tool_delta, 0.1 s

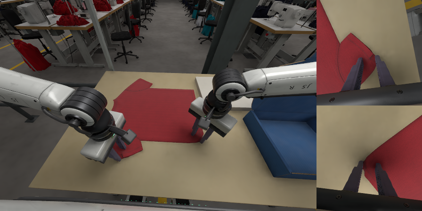R 164 424 207, 0 100 0, -66 1 75, 32. L -142 424 143, 0 100 0, -25 0 -97, 32. Base. Head 3 49. Camera 1258, 0 75 66, 100 0 0

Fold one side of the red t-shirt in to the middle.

R500504502500500500490 L500496502500500500490 B500500500 E501500
